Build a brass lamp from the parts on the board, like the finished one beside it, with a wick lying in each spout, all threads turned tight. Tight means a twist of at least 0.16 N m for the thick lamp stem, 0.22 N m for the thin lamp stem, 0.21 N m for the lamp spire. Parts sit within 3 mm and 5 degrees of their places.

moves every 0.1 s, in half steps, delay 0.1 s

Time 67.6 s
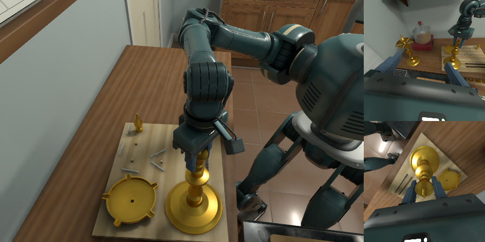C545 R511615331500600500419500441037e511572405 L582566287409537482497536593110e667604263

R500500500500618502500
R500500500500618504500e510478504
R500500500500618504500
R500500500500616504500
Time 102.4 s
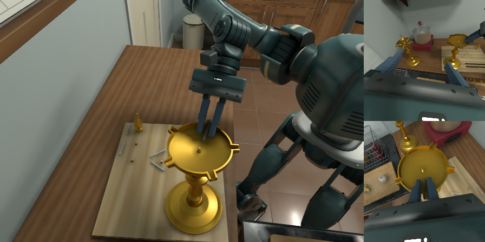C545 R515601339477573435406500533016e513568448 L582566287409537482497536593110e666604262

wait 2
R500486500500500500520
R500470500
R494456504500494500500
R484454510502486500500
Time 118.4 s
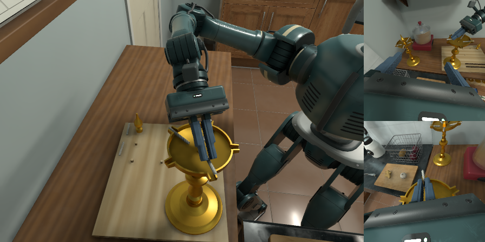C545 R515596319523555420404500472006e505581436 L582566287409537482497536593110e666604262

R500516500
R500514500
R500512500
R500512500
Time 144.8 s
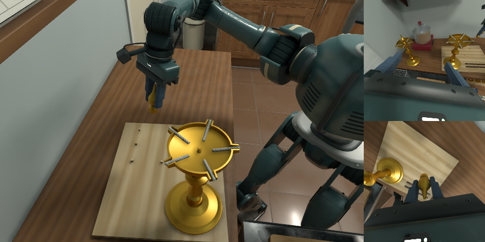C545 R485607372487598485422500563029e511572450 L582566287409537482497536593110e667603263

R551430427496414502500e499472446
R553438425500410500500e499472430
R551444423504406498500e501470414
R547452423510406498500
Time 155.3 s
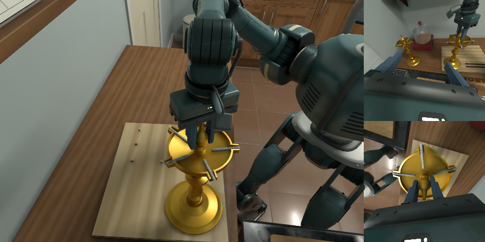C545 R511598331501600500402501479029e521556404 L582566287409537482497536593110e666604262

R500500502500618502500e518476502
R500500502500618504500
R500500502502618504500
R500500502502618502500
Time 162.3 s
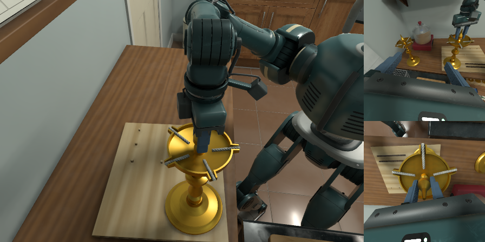C545 R511598331500600499494499400029e517562403 L582566287409537482497536593110e667603263

R500500502502618502500
R500500502502618502500
R500500502500618502500e514478504
R500500502500618502500
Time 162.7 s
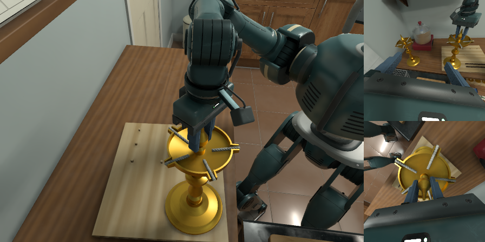C545 R511598331500600500420500441029e519558404 L582566287409537482497536593110e667603263

R500500502500618502500
R500500502502620502500
R502500502502620504500e520476500
R502500502500618504500
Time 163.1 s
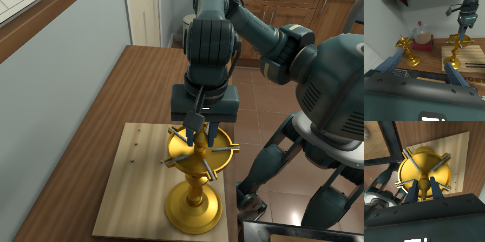C545 R512598331501600500403501523029e522554404 L582566287409537482497536593110e667603262

R502500502500618504500
R502500502502618502500e522476496
R502500502502618502500
R502500502502618502500
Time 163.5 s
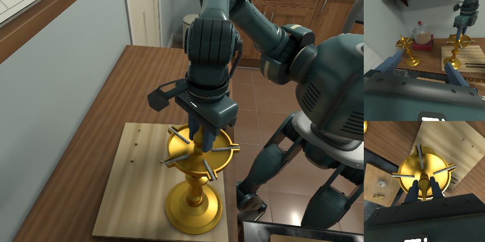C545 R512598331501600499455501589029e527550404 L582566287409537483497536593110e667603263

R502500502502618502500e514490496
R500500500502618502500e502502496
R500500500502618502500
R500500500502618502500e502500498
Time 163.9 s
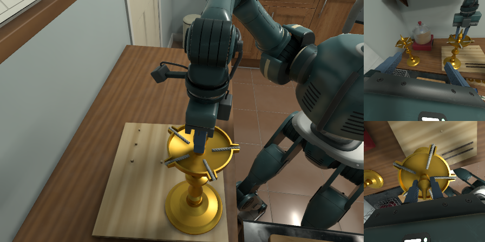C545 R512598330500600499540500592029e528548403 L582566287409537482497536593110e667603263

R500500500500618502500
R500500500500618502500
R500500500500620502500
R500500500500594502500
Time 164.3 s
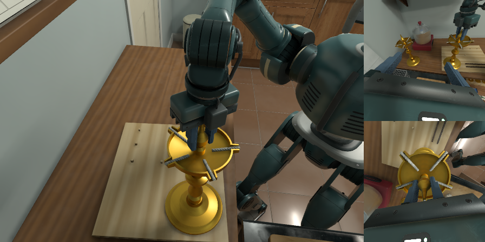C545 R512599330500600500596500529029e531546402 L582566287409537482497536593110e667603263

R500498500500546502500
hold
hold
hold
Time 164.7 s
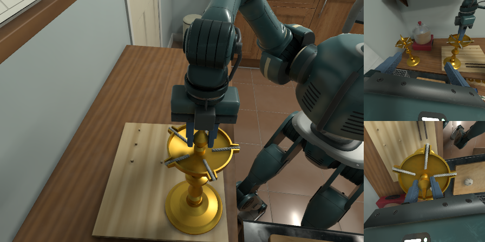C545 R512599330500600500600500498029e532545402 L582566287409537482497536593110e667603263

hold
R500498502
hold
hold
R500496502500500502514
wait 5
R500500500500500500500
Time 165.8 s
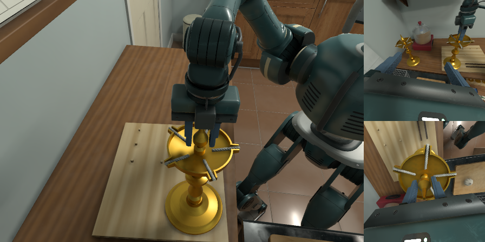C545 R512598331500600500600500498043e532545402 L582566287409537482497536593110e667603263

hold
R500502500500476500500
R500500500500434500500
R500500500500402498500
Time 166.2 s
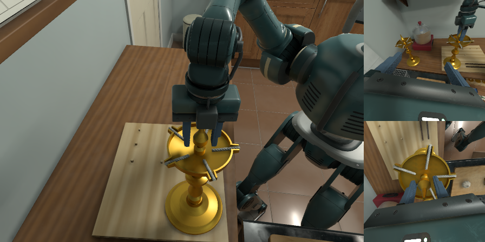C545 R512598331500600500598500520043e531546403 L582566287409537482497536593110e667603263

R500502500500392498500
R500500500500390498500
R500500500500390498500
R500500500500392498500
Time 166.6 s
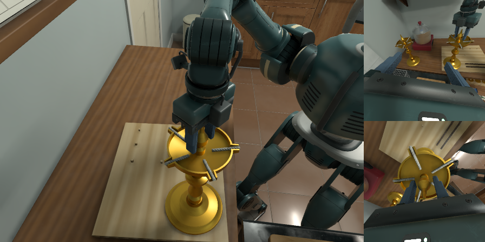C545 R512598331500600500554500584043e526551404 L582566287409537482497536593110e667603263

R500500500500392500500e488514500
R500500500500390500500
R502500500500390498500
R500502500500392498500
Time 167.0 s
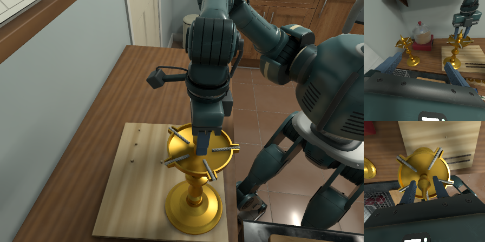C545 R512598331500600500477500597043e522555404 L582566287409537482497536593110e666604262

R500500500500390498500
R500500500500392498500
R500500500500392498500e492512498
R500500500500390500500
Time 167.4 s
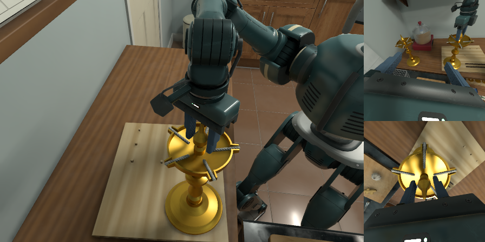C545 R511598331501600500414500551043e520558404 L582566287409537482497536593110e666604262

R502500500500392500500
R500502500500392498500
R500500500500390498500
R500500500500392498500
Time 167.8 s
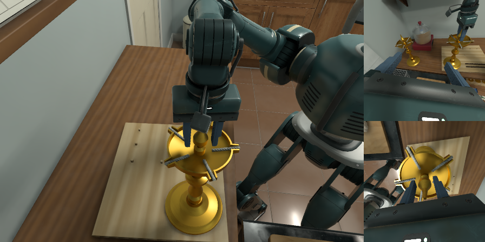C545 R512598331500600500404500473043e517562403 L582566287409537482497536593110e666604262

R500500500500390500500e494510496
R500500500500414500500
R500500500500458500500
hold
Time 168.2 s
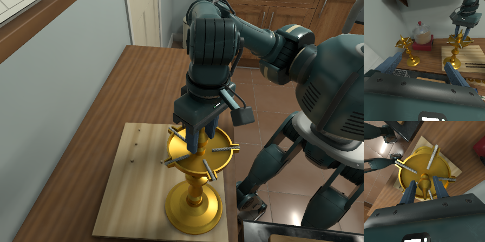C545 R512598331500600500435500424043e516564403 L582566287409537482497536593110e666604262

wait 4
R500502500
hold
hold
hold
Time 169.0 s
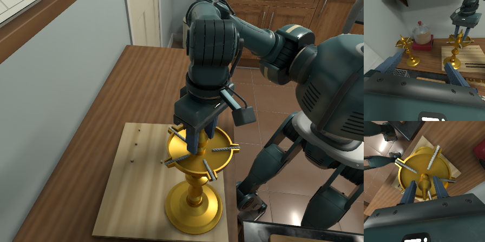C545 R511598331500600500435500424043e516564403 L582566287409537482497536593110e666604262

R500500500500500500460
R500500500500500500460
R500500500500500500460
hold
hold
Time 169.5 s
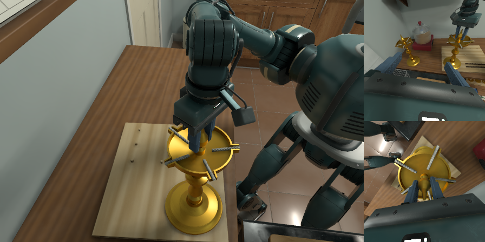C545 R511598331500600500435499424029e516564403 L582566287409537482497536593110e666604262

hold
R502500500500526500500
R502500500500572500500
R500500500500606500500
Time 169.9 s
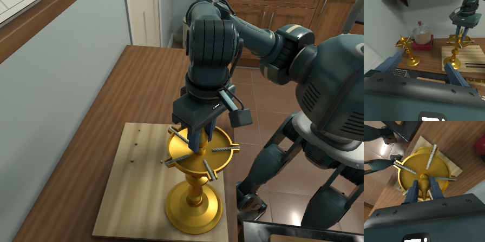C545 R511598331500600500419500441029e517563403 L582566287409537482497536593110e666604262

R500500500500618502500
R500500500500620502500e512478502
R500500500500620502500
R500500500500620502500
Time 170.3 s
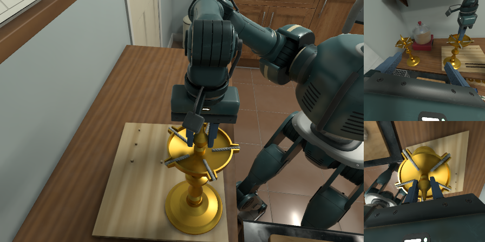C545 R511599331501600500403501524029e519560403 L582566287409537482497536593110e667603263

R500500500500620502500
R500500500500620504500e516476500
R500500500502620504500
R500500500502620502500
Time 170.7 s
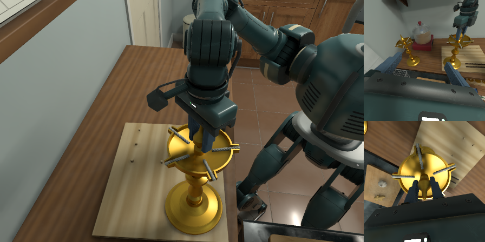C545 R511599331500600499458501591029e521556404 L582566287409537482497536593110e667603263

R500500500502618502500
R500500500502620502500e522476498
R500500500500620502500
R500500500502620502500
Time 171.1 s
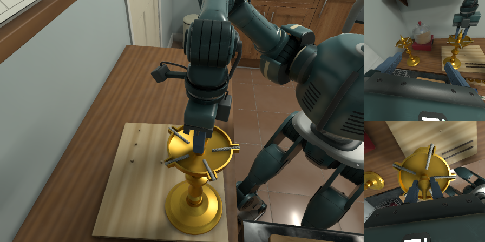C545 R512599330500600499543500590029e525551404 L582566287409537482497536593110e667603263

R498500500502618502500
R498500500500598502500
R500500500498556502500
R500500500500526500500
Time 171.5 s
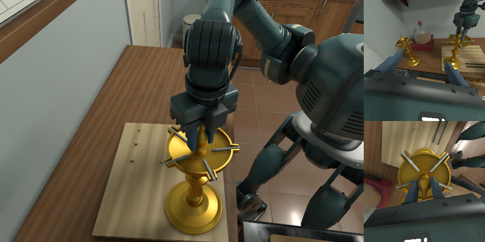C545 R511599331500600500589500545030e528548403 L582566287409537482497536593110e667603263

hold
hold
R500500500500500500514
hold
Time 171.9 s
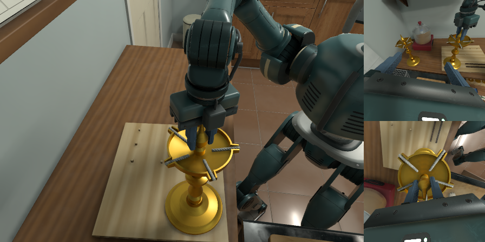C545 R511599331500600500591500541031e529548403 L582566287409537482497536593110e667603263

hold
hold
R500500500500492500500
R500500500500452500500
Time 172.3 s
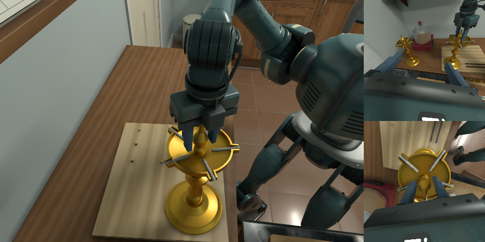C545 R511599331500600500590500543043e528548403 L582566287409537482497536593110e667603263

R500500500500408498500
R500500500500386498500e484516502
R500500500500382498500
R502500498500380498500
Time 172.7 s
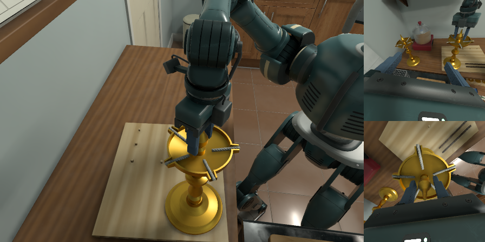C545 R512599331500600500535500594043e525552404 L582566287409537482497536593110e667604263

R498502500500382498500
R498500500500382498500
R500500500500382498500
R502500500500382498500e488514498
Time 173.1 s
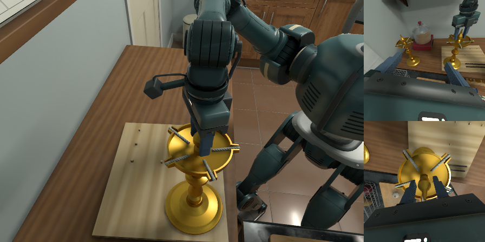C545 R511599330500600500451500587043e521557403 L582566287409537482497536593110e667603263

R500500500500382498500
R500500500500382500500
R500502500500382498500
R500500500500380498500
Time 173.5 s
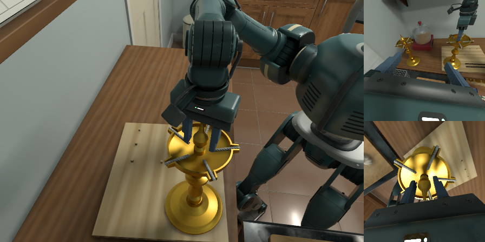C545 R511599330500600500402500519043e518560403 L582566287409537482497536593110e667603263

R500500500500382498500
R500500500500382498500e494512498
R500500500500388498500
R500500500500430500500
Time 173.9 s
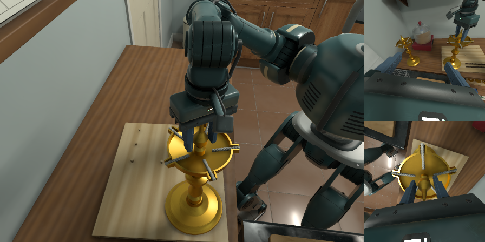C545 R511599331500600500421500438043e516564402 L582566287409537482497536593110e667603263

R500500500500476500500
R500500500500496500500
hold
hold
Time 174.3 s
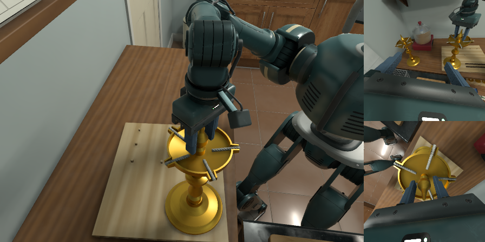C545 R511599331500600500429500430043e516564402 L582566287409537482497536593110e667603263

R500500500500502500460
R500500500500500500460
R500500500500500500460
hold
R500500500500508500500
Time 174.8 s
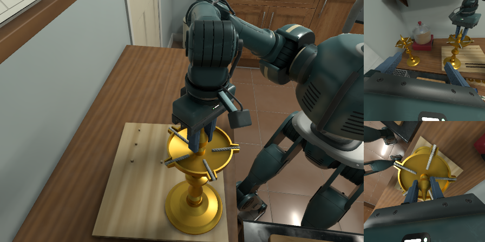C545 R511599331500600500429500430029e516564402 L582566287409537482497536593110e667603263

R500500500500548500500
R500500500500592502500
R500500500500614502500
R500500500500618502500e512480504
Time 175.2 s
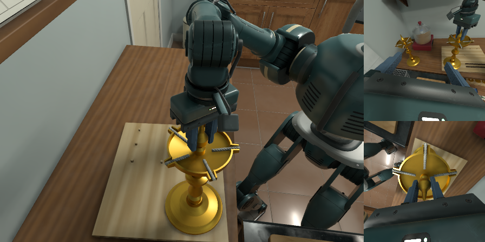C545 R511599331500600500406500466030e517562403 L582566287409537482497536593110e667603263

R500500500500620502500
R500500500500618502500
R500500500500616502500
R500500500500618502500e516478502
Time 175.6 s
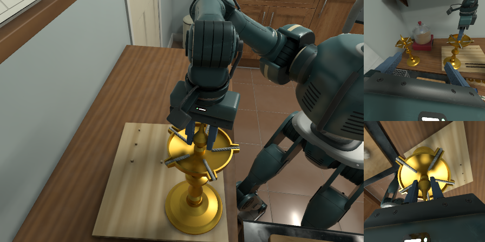C545 R511599331500600500413500550030e519559403 L582566287409537482497536593110e667603263

R500500500500618502500
R500500500500618502500
R500500500500620502500
R500500500500618502500
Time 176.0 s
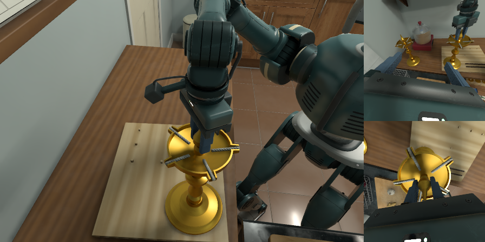C545 R511599331500600500480500598030e523554404 L582566287409537482497536593110e667603262

R500500500500618502500e520476500
R500500500500618502500
R500500500500620502500
R500500500500612502500
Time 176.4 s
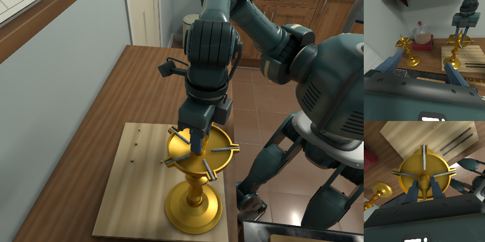C545 R511599331500600500562500579030e527550403 L582566287409537482497536593110e667603263

R500498500500576502500
R500498500500538500500
hold
hold
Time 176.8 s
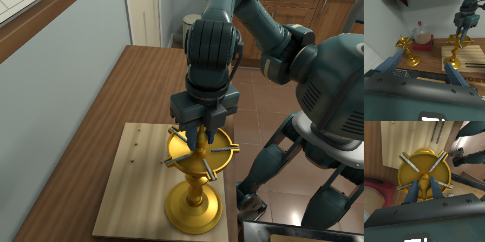C545 R512599330500600500591500542030e528548403 L582566287409537482497536593110e667603263

R500500500500502500500
hold
hold
R500500502500540500500
